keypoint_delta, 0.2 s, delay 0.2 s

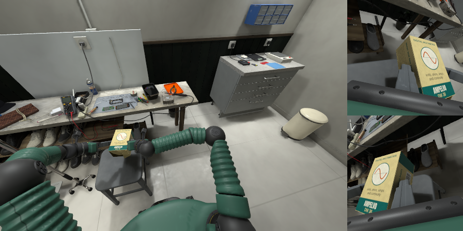R -266 654 410, -56 63 54, 83 39 40, 0. L -401 653 401, 47 64 61, 88 -38 -29, 0. Base. Head -14 45. Camera 1316, 0 71 70, 100 0 0

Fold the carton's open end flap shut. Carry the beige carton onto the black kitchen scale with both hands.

R554437461526499527536503522 L563438519535495462532499474 B500500500
